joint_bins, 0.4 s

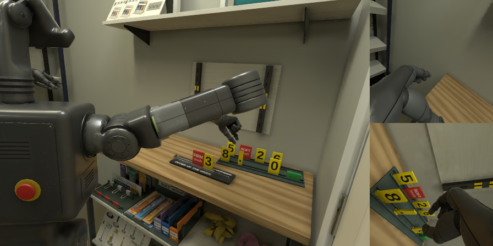R joints 12 113 -23 111 48 -73 57, 356 -650 1004, -27 -55 -79, 80 -58 13, 12, tips 15 28 124, 15 67 125, 7 43 73, -10 41 64, -22 40 58. L joints 69 26 -4 92 55 -93 59, 594 207 1190, 20 -80 -56, -97 -25 1, 96, tips 15 12 123, 21 -106 124, 4 -106 125, -13 -107 122, -28 -104 102. Torso joints 254. Base. Camera -453 -324 1308, 96 -11 -27, -10 -99 5

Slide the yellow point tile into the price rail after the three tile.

117 109 128 106 111 144 120 30 128 128 128 128 128 128 128 128 128 128 127 129 128 128 128 128 128 128 128 128 128 128 255 128 128 128 128 128 128 128 128 128 128 128 128 128 128 128 128 128 128 128
